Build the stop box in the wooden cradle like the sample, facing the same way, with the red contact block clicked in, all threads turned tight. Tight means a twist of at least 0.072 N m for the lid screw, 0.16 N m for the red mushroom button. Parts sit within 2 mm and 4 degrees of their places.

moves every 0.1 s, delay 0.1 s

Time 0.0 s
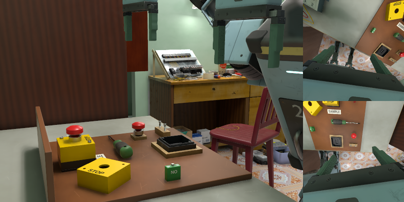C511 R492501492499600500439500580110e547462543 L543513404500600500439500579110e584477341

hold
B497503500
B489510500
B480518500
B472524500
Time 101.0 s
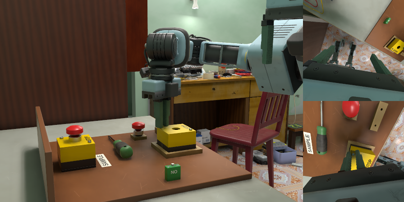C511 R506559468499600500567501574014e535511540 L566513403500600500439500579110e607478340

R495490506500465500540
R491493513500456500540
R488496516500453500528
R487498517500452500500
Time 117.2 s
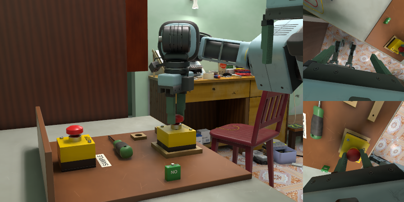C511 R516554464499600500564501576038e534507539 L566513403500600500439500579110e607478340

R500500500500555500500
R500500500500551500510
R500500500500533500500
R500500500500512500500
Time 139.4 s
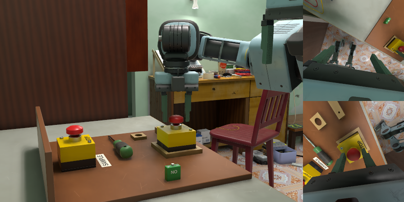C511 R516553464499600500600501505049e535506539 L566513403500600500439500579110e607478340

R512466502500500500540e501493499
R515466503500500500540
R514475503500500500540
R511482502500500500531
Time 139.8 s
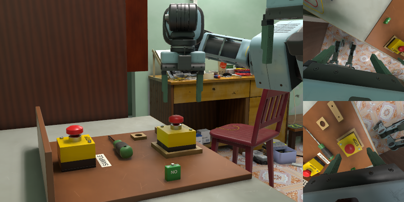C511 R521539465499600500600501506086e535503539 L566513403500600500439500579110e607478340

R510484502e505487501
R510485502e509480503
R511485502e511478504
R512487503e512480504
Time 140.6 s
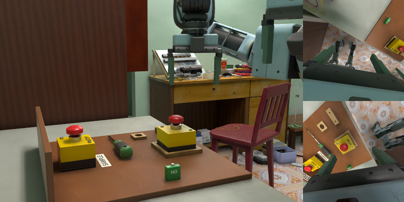C511 R528530467499600500600501505110e541493541 L566513403500600500439500580110e607478340

hold
hold
hold
hold
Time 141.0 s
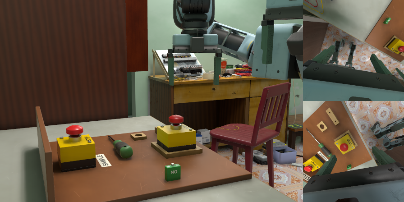C511 R528530467499600500600501505110e541493541 L566513403500600500439500579110e607478340

hold
hold
hold
hold
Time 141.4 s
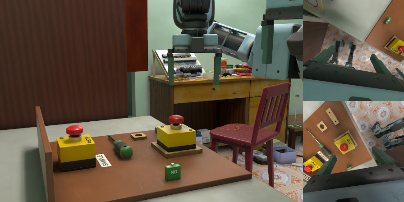C511 R528530467499600500600501505110e541493541 L566513403500600500439500579110e607478340

done
